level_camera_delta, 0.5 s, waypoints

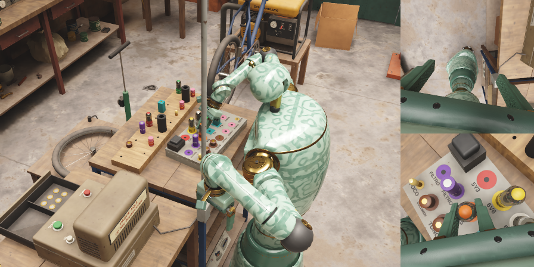R 1 1280 1590, -44 84 -31, -56 1 83, 28. L 42 1056 882, 0 100 1, -72 0 69, 110. Base. Camera 1390, 0 64 77, 100 0 0

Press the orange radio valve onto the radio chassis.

R500511501500500500473 L500500500 B500500500
